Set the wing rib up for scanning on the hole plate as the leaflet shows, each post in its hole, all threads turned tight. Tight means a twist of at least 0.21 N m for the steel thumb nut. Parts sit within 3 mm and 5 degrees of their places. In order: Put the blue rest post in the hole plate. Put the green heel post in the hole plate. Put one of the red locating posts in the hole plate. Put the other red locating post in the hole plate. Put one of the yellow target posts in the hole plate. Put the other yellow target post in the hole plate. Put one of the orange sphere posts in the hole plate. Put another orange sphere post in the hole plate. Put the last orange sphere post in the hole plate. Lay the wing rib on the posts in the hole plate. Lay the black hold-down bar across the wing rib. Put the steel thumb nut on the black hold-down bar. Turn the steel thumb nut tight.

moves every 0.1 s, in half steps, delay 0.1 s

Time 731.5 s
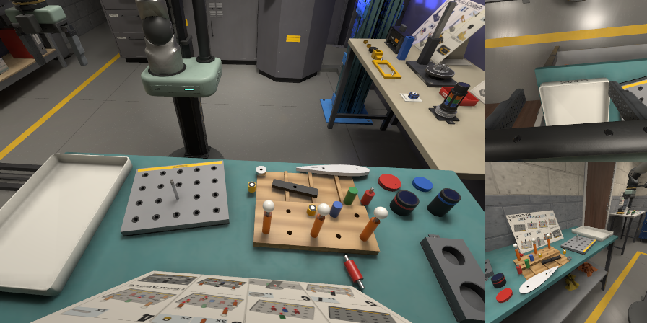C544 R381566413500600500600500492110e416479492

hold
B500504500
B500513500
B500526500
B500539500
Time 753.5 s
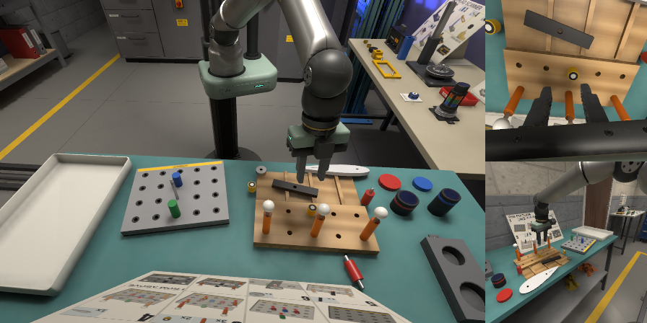C544 R543605343502599486599500514037e521522436

R621516509498494499500
R617522510498496499500
R608530509496496499500
R594538507
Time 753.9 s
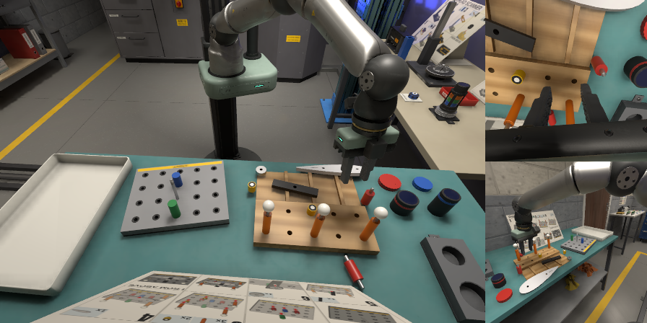C544 R569609345503599484598500518037e532531436

R564542503498498499500
R535540503
R513524500
hold
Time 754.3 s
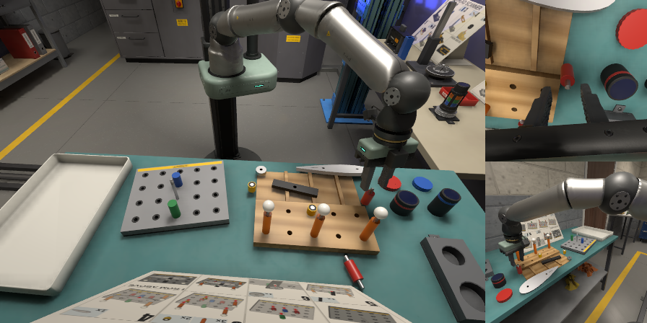C544 R581617346503598483598500519037e538543435

R500500500
hold
R500502500
R500518500
R500536500500498500500
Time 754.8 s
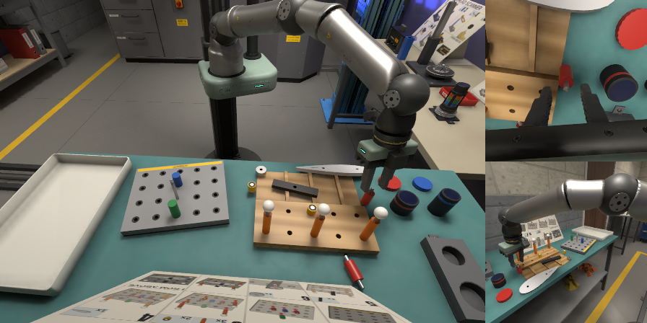C544 R582618346504598482598500519037e538544435

R501540498
R500532500
R500524500
R502518501502500501500
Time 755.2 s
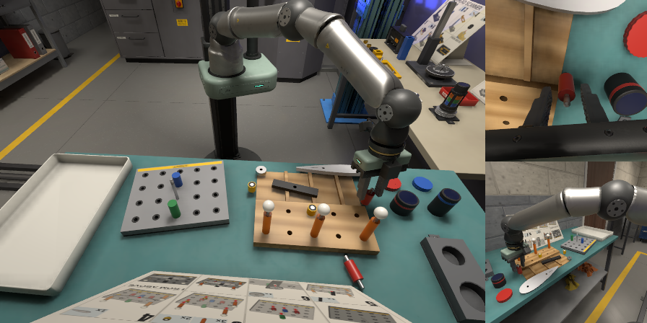C544 R582626346504598483598500520037e539547434

R500508500
hold
hold
hold
R500500500500500500462
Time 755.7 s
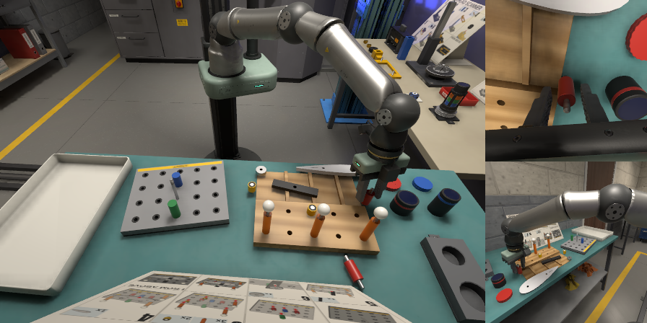C544 R582627346504599483598500520037e539549434

hold
hold
hold
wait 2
R498480499
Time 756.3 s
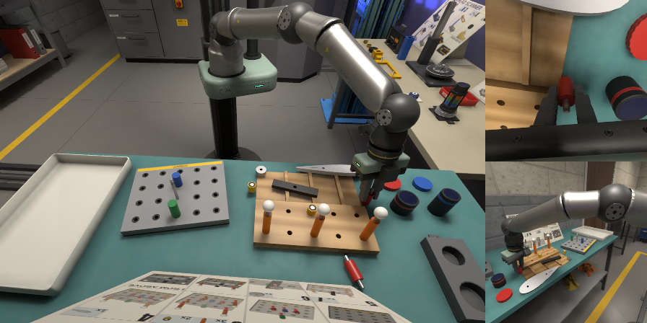C544 R582627346504599483598500520020e539549434

R491460501e503474511
R465444506498502499500e496438520
R436440511
R408446513500502500500
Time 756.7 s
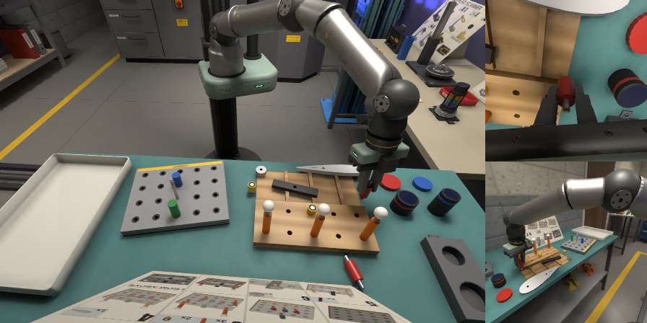C544 R578620346504598483598500519020e538542436

R392460516501504503500
R386474516501504503500
R386480516500504500500
R385486518500504500500
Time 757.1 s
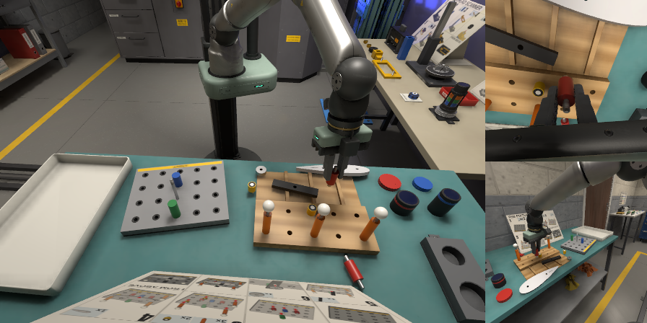C544 R556611349503598483599500517020e530522441

R383490518502504501500
R383494518502504501500
R383496518499504502500
R385498518499504502500
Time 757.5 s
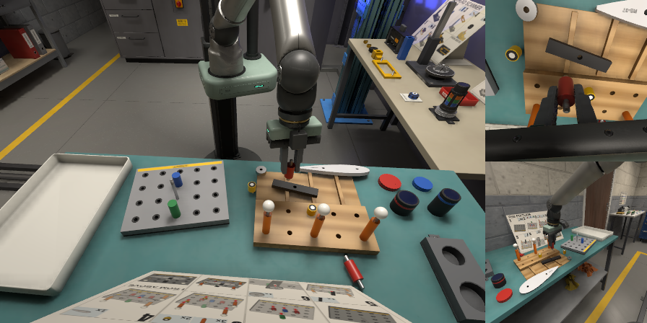C544 R527609354503598483599500514020e518511444

R383502518502504501500
R381504517502504501500e454480500
R386506516500504500500
R386510516500504500500
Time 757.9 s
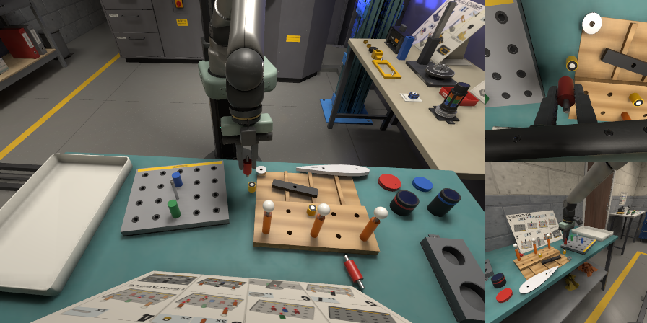C544 R501609357502599483599500511020e507505445

R384512516500504500500
R392514516500504500500
R405520516499504502500
R429524511
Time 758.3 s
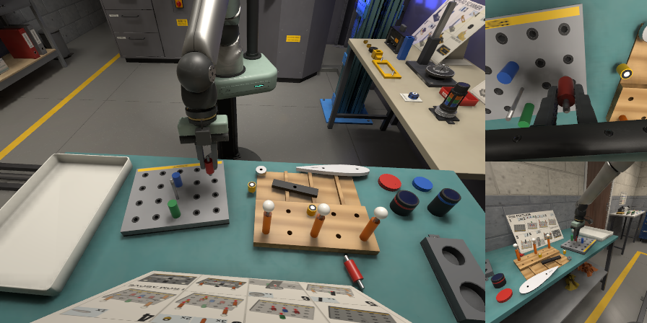C544 R477612361502598483600500508020e495503443

R454522506
R478514503
hold
hold
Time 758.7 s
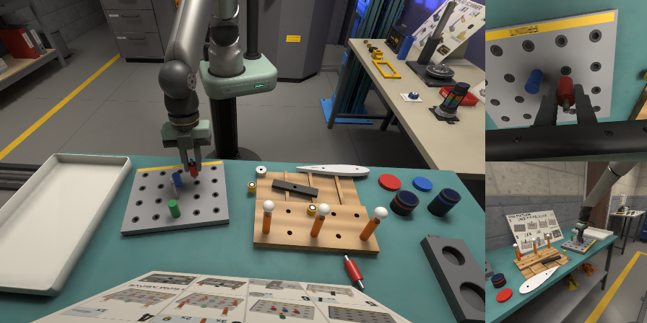C544 R469616362501598483600500507020e489504441

R501514498503502499500
R501530498
R502528501
R501518503
